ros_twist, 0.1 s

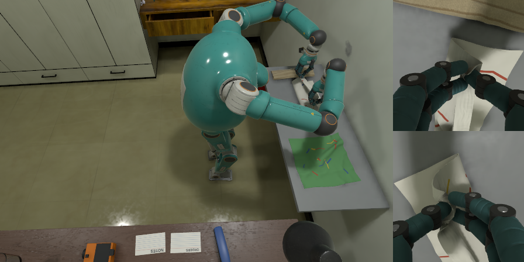R 456 -56 915, -2 -1 -100, -97 22 1, 0, tips 0 -16 144, 12 -3 144, -12 -3 145. L 440 138 919, 0 -1 -100, 97 23 0, 0, tips 0 16 143, 12 2 144, -12 4 144. Base. Camera -124 -782 1840, -3 53 -85, 100 -2 -5

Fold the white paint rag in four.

right_twist: {linear: {x: 0.070, y: 0.013, z: -0.035}, angular: {x: 0.00, y: -0.07, z: -0.52}}
right_gripper: {position: 0.000}
right_thumb: {thumb_x: 0.000, thumb_y: 0.000, thumb_z: 0.000}
right_index: {index_x: 0.000, index_y: 0.000, index_z: 0.000}
right_middle: {middle_x: 0.000, middle_y: 0.000, middle_z: 0.000}
left_twist: {linear: {x: 0.071, y: 0.001, z: -0.038}, angular: {x: 0.00, y: 0.01, z: 0.64}}
left_gripper: {position: 0.000}
left_thumb: {thumb_x: 0.000, thumb_y: 0.000, thumb_z: 0.000}
left_index: {index_x: 0.000, index_y: 0.000, index_z: 0.000}
left_middle: {middle_x: 0.000, middle_y: 0.000, middle_z: 0.000}
cmd_vel: {linear: {x: 0.000, y: 0.000}, angular: {z: 0.00}}
